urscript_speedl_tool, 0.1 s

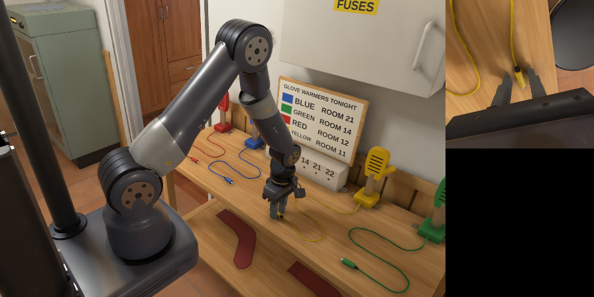R 167 684 731, -1 100 -1, -73 -1 -68, 32. Base. Camera 699, 0 52 85, 100 1 0

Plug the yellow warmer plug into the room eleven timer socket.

speedl(in_tool([0.000, 0.000, 0.000, 0.00, 0.00, 0.00]), a=5)
rq_move(181)
set_base([0.000, 0.000, 0.00])
